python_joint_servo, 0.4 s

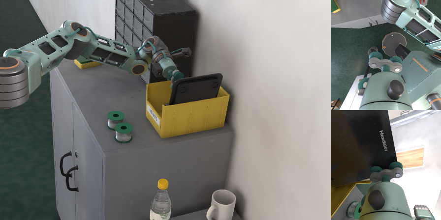R joints 87 -9 -57 57 69 -80 140, 504 -544 1090, -70 -70 -16, -12 -10 99, 40. L joints 156 -2 72 84 63 -69 116, 382 -70 1340, -2 -11 -99, -94 -33 5, 40. Torso joints 727. Camera -844 -973 1868, 80 28 -53, 36 -93 7
right.servo_j([1.522, -0.152, -0.988, 0.988, 1.211, -1.398, 2.446])
right.gripper.move(0.040)
left.servo_j([2.724, -0.037, 1.256, 1.474, 1.099, -1.199, 2.033])
left.gripper.move(0.040)
torso.move(0.727)

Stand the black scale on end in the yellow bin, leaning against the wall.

right.servo_j([1.522, -0.171, -1.011, 0.995, 1.206, -1.421, 2.437])
left.servo_j([2.724, -0.035, 1.257, 1.477, 1.099, -1.198, 2.033])
